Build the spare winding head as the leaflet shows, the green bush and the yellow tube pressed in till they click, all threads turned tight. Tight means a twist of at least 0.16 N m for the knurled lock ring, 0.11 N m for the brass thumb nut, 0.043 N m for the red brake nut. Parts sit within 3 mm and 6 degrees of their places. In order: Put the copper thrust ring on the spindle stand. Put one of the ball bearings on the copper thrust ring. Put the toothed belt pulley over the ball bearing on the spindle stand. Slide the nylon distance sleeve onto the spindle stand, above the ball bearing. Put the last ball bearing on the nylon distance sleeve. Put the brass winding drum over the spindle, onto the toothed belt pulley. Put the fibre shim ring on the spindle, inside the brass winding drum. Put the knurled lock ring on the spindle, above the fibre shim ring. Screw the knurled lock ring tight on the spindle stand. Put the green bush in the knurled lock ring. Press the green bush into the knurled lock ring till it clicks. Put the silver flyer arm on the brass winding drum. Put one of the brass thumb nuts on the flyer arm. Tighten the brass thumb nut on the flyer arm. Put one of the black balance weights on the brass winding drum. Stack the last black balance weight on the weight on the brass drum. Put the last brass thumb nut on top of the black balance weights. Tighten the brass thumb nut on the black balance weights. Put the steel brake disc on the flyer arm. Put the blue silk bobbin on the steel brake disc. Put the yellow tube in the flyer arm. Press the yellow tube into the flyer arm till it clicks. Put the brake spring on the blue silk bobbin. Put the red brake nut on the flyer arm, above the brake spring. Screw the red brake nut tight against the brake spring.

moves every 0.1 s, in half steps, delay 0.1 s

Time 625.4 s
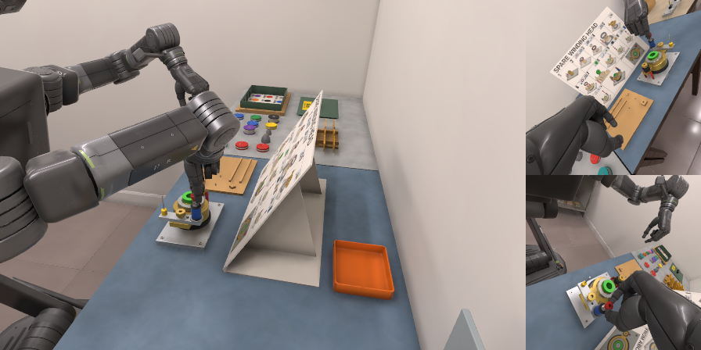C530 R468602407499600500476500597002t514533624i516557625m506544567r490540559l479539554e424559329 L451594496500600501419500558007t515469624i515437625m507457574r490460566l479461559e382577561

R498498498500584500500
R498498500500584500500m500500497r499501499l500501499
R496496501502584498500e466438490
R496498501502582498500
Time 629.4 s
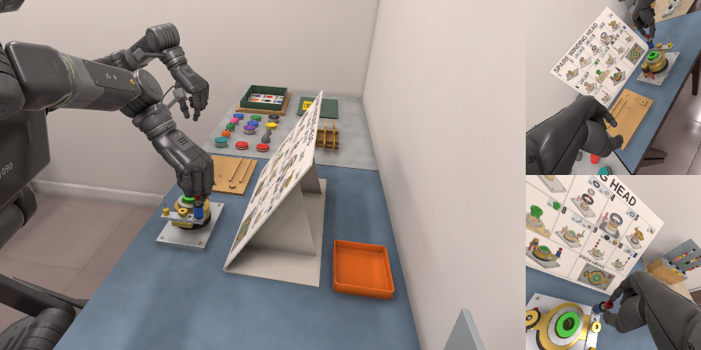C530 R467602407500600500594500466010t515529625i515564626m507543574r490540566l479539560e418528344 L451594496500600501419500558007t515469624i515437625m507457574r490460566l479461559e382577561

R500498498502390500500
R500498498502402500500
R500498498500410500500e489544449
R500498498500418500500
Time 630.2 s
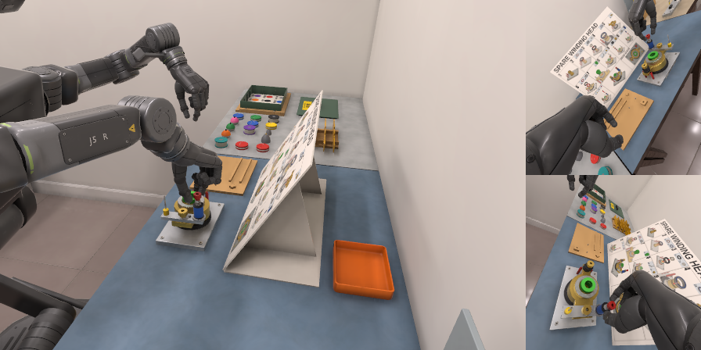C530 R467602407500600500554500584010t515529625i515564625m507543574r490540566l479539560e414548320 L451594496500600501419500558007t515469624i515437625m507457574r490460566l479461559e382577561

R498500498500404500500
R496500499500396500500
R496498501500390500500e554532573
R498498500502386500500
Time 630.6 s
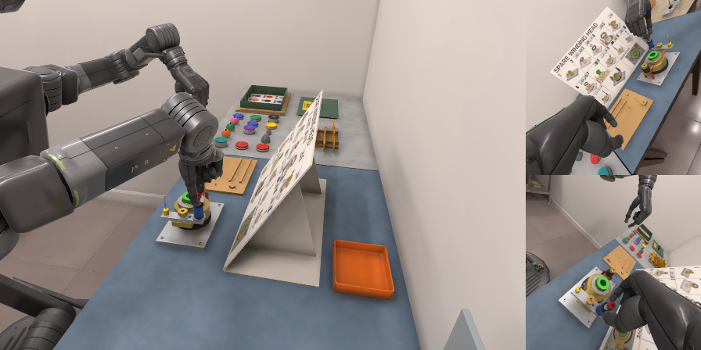C530 R467602407500600499490501599010t515529625i515564625m507544574r490540566l479539560e423560326 L451594496500600501419500558007t515469624i515437625m507457574r490460566l479461559e382577561

R498498500502386498500e549508599
R496500499500384498500
R496498499498392498500t500501500
R498498498498408500500t500506499i501497500m500500499l500500499e523494589
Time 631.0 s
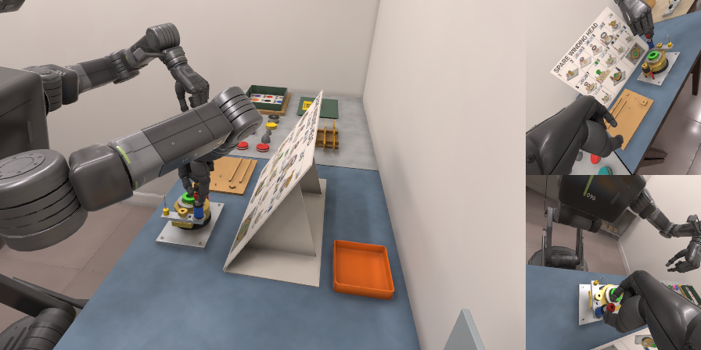C530 R467602407500600501421500562010t515529625i515564625m507544574r490540566l479539560e432563344 L451594496500600501419500558007t515469624i515437625m507457574r490460566l479461559e382577561

R500498498498434498500t500511497i501493498m500500497r500500497l501500497e512480563
R497498496498466498500t500512497i501492498
Rt500511497i501493498m500500497r500500497l501501497
Rm500500497r500500497l501500497
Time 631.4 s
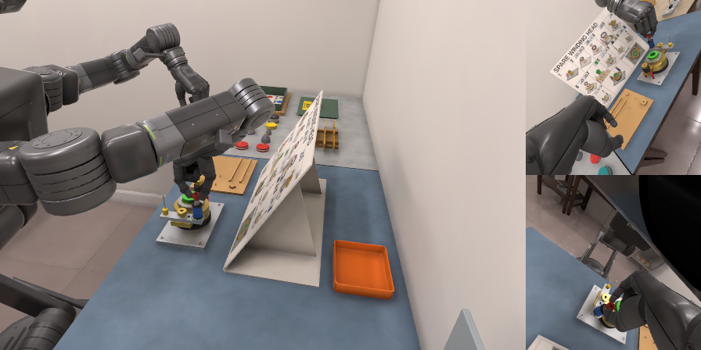C530 R467602407499600501402499518003t516533624i516559624m507544572r490540563l479539557e436561356 L451594496500600501419500558007t515469624i515437625m507457574r490460566l479461559e382577561

Rm500500497r500500497l500500498
Rm500500497r500500497l500500498
R500496500m500500497r500500497l500500498
R500498500m500500497l500501498
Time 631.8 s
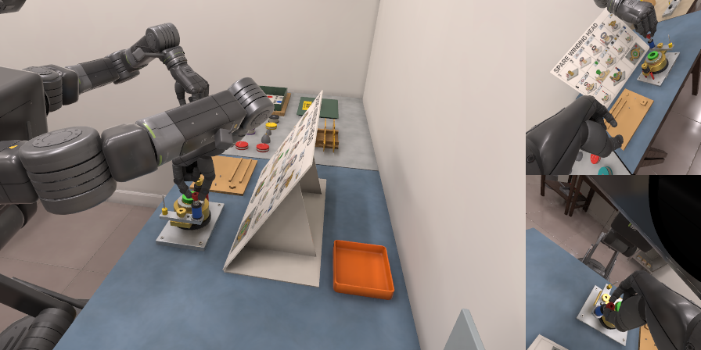C530 R467602407499600500402499517003t517533624i516559624m507544568r490540560l479539554e436561357 L451594496500600501419500558007t515469624i515437625m507457574r490460566l479461559e382577561

Rt499509497i501493498m500500497r500501498l500501498
R498498498500502498500m500500497
R498498498500516498500
R498496498500534500500m500501498r499501499l500501499
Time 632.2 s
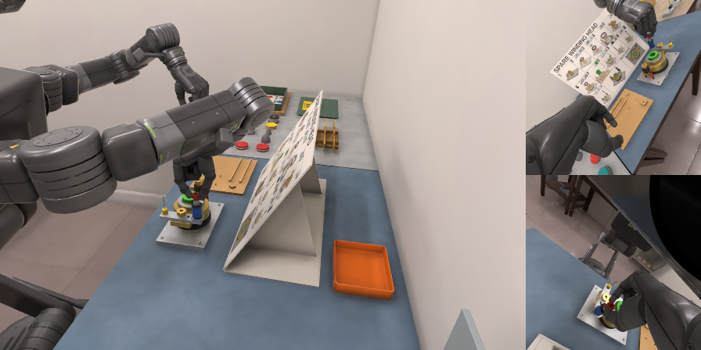C530 R467602407500600500402500518003t517534624i516559624m507544564r491541557l479540552e436561357 L451594496500600501419500558007t515469624i515437625m507457574r490460566l479461559e382577561

R498498500500554500500e490500457
R498498500502570500500
R498496498502576500500r500502499
R500496498502578500500e475494429
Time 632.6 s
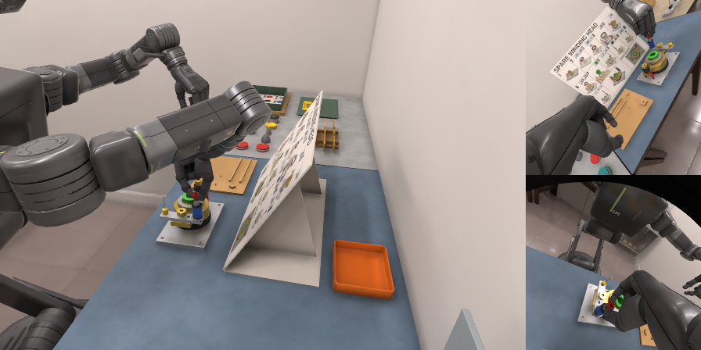C530 R467602407500600499413500550003t516534624i516559624m507545562r490541556l478541551e434561349 L451594496500600501419500558007t515469624i515437625m507457574r490460566l479461559e382577561

R500496498500578500500
R500496498500580500500
R498498498502578500500t502510498e463490434
R498498498502578500500
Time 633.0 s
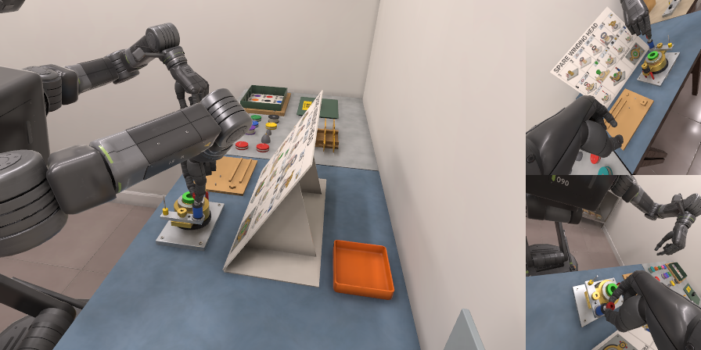C530 R467602407500600499453501589003t515534624i516559624m507545562r490543556l478541551e428560334 L451594496500600501419500558007t515469624i515437625m507457574r490460566l479461559e382577561

R500496498502578500500
R500498498500578500500e462466458
R500498498500578500500
R498496498500578500500
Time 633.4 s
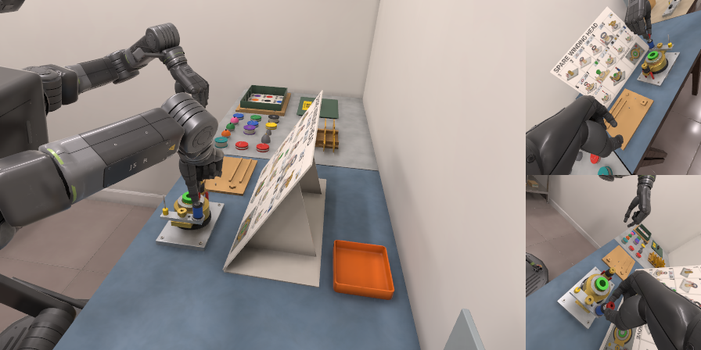C530 R468602407500600500507500600003t515535624i516560625m507545562r490543556l478541551e420555323 L451594496500600501419500558007t515469624i515437625m507457574r490460566l479461559e382577561

R500498498502578500500e468440492
R500498498502578500500
R498496498500580500500
R498498498500580500500
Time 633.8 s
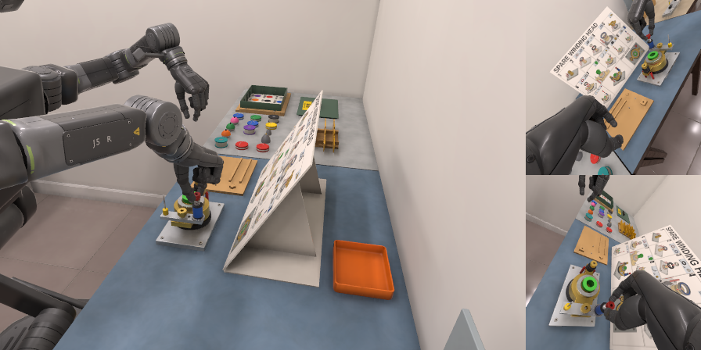C530 R468602407500600500558500581003t516535624i516560625m507545562r490543556l478541551e413543321 L451594496500600501419500558007t515469624i515437625m507457574r490460566l479461559e382577561

R500498498500580500500
R500498498500580500500
R499498496500580500500e505452560
R499498496500578500500
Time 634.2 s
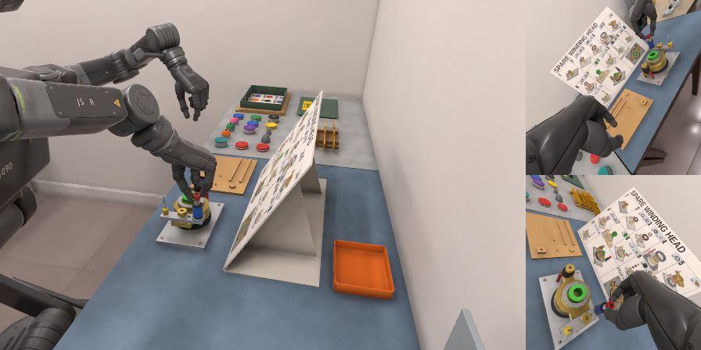C530 R468602407500600500593500538003t516535624i516560625m507545562r490543556l478541551e411531329 L451594496500600501419500558007t515469624i515437625m507457574r490460566l479461559e382577561

R497496496500578500500
R497496496500580500500e514468577
R498498498500580500500
R498498498500578500500
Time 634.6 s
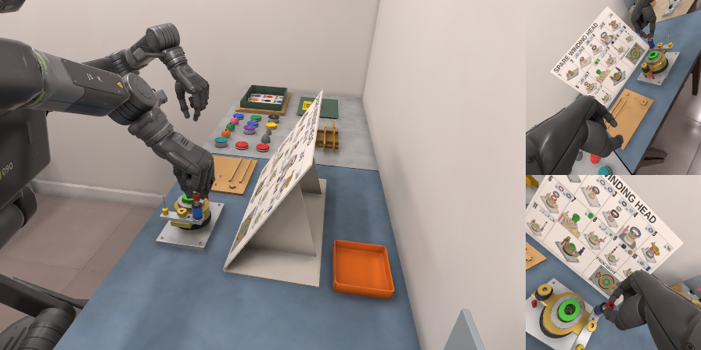C530 R467602407500600500598500483003t517535624i516560625m507545562r490543556l478541551e414523343 L451594496500600501419500558007t515469624i515437625m507457574r490460566l479461559e382577561

R498498498500578500500
R498498498500578500500e524510565
R498498498500578500500e535532548
R497498496500578500500e536538542
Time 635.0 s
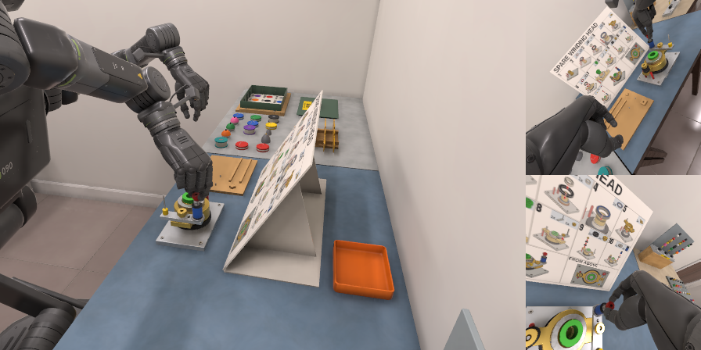C530 R468602407500600500574500433003t516535624i516560625m507545562r490543556l478541551e418522357 L451594496500600501419500558007t515469624i515437625m507457574r490460566l479461559e382577561

R497498496500578500500
R495498497498576500500
R495498497500568500500
R498498498500554500500t501507498
